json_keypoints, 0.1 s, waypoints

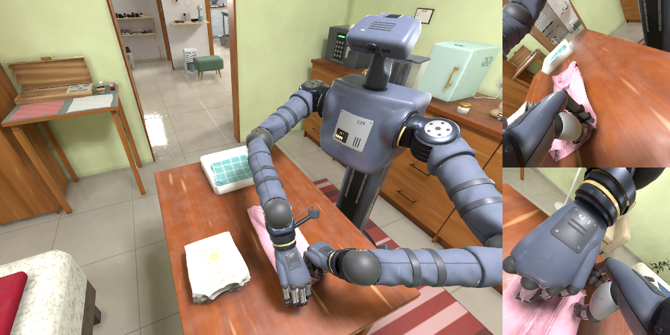R 558 187 24, -1 -4 -100, 27 96 -5, 48, tips 15 15 124, 21 79 125, 4 78 125, -13 79 122, -28 81 109. L 459 194 16, -1 -4 -100, 27 96 -4, 0, tips 13 -41 124, 22 -50 126, 4 -53 124, -13 -47 122, -27 -49 109. Base. Camera 858 382 679, -49 -63 -60, -79 62 0
{"right": {"points": [560.1, 192.4, 143.6, 549.2, 154.1, 25.3, 567.5, 219.9, 22.1], "thumb": [15.0, 15.1, 124.1], "index": [20.9, 78.6, 125.5], "middle": [3.9, 78.3, 125.2], "ring": [-12.7, 78.9, 121.8], "little": [-27.9, 80.7, 108.9]}, "left": {"points": [460.2, 198.8, 135.8, 461.9, 203.8, 15.5, 456.6, 184.5, 16.3], "thumb": [12.9, -41.0, 124.5], "index": [22.0, -49.9, 125.6], "middle": [3.7, -53.0, 124.2], "ring": [-12.5, -46.6, 121.9], "little": [-27.5, -48.7, 109.2]}, "base": [0.0, 0.0, 0.000]}

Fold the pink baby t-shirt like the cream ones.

{"right": {"points": [560.7, 191.6, 137.5, 549.8, 153.2, 19.2, 568.0, 219.1, 16.0], "thumb": [15.2, 15.0, 124.1], "index": [20.8, 78.0, 126.1], "middle": [3.9, 78.9, 124.9], "ring": [-12.7, 78.7, 121.8]}, "left": {"points": [461.0, 199.8, 132.6, 462.4, 205.0, 12.3, 457.1, 185.8, 13.1], "thumb": [20.1, -77.4, 104.4], "index": [18.3, -28.2, 114.9], "middle": [4.6, -43.9, 120.1], "little": [-27.9, -49.2, 109.1]}, "base": [0.1, 0.0, 0.001]}
